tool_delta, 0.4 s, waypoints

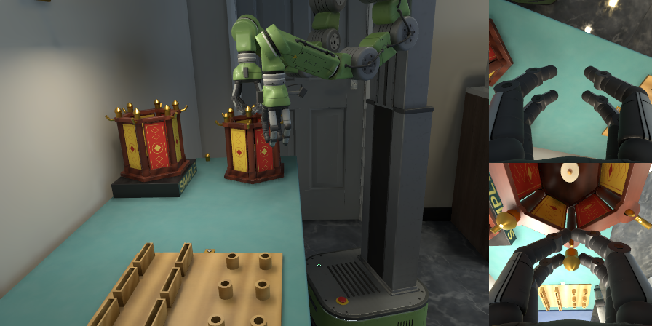R 1 215 1210, -2 99 -13, 99 1 -12, 0, tips 18 -5 146, 18 8 146, -18 17 146, -18 -15 146. L 72 262 999, 0 100 0, 20 0 -98, 32, tips 18 24 146, 18 -24 146, -18 -25 147, -18 24 147. Base. Camera 455, -2 31 95, 100 6 0

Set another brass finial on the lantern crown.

R503501512t500502499i500496499m500496499r500504499 L500500500500500501500i500499500m500501500r500500500
